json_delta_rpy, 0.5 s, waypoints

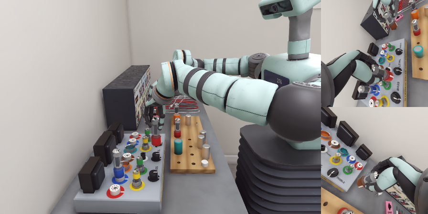R 549 -85 212, 0 0 -100, 100 -6 0, 31, tips 13 16 104, 18 60 105, 3 59 105. L 549 150 212, 0 -1 -100, -71 70 -1, 23, tips 13 -19 105, 18 -55 106, 3 -55 105. Base. Camera 496 746 494, 5 -94 -35, -100 -5 -3

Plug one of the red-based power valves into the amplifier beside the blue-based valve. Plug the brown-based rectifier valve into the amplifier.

{"right": {"position": {"x": 0.6, "y": 1.6, "z": -0.2}, "rotation": {"roll": -0.1, "pitch": 0.0, "yaw": -0.9}, "grip": 0.20, "thumb": {"thumb_x": 0.5, "thumb_y": 8.6, "thumb_z": -1.5}, "index": {"index_x": -0.3, "index_y": -5.2, "index_z": -1.0}, "middle": {"middle_x": 0.1, "middle_y": -3.1, "middle_z": -0.9}}, "left": {"position": {"x": -0.1, "y": 0.2, "z": 0.4}, "rotation": {"roll": 0.1, "pitch": 0.0, "yaw": 0.0}, "grip": 0.10, "thumb": {"thumb_x": 0.0, "thumb_y": -9.0, "thumb_z": -2.0}, "index": {"index_x": 0.1, "index_y": 6.6, "index_z": -1.8}, "middle": {"middle_x": 0.2, "middle_y": 2.5, "middle_z": -1.4}}, "base": {"forward": 0.1, "left": 0.0, "turn_left": 0.0}}
